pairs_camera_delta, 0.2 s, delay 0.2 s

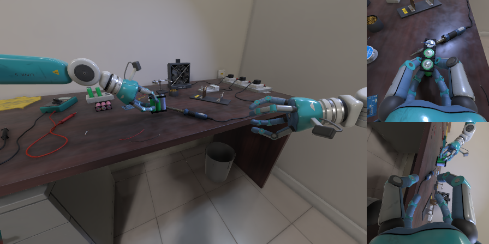R 200 -11 351, -87 8 48, 8 -94 32, 51, tips 0 -32 123, 33 0 123, 0 32 124, -32 0 123. L -117 -74 481, 71 30 64, 71 -29 -64, 24, tips 0 19 123, 14 0 126, 0 -18 123, -19 0 122. Camera 991, 0 -87 -49

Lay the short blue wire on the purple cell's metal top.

R: position x=+0 y=+0 z=+0 grip=+1 thumb thumb_x=+0 thumb_y=+0 thumb_z=+0 index index_x=+0 index_y=+0 index_z=+0 middle middle_x=+0 middle_y=+0 middle_z=+0 ring ring_x=-1 ring_y=+0 ring_z=+0 | L: position x=-23 y=+6 z=+17 rotation rx=-0.2 ry=-3.9 rz=-2.3 grip=-15 thumb thumb_x=+0 thumb_y=-10 thumb_z=-4 index index_x=-20 index_y=+0 index_z=-11 middle middle_x=+0 middle_y=+12 middle_z=-6 ring ring_x=+12 ring_y=+0 ring_z=-5
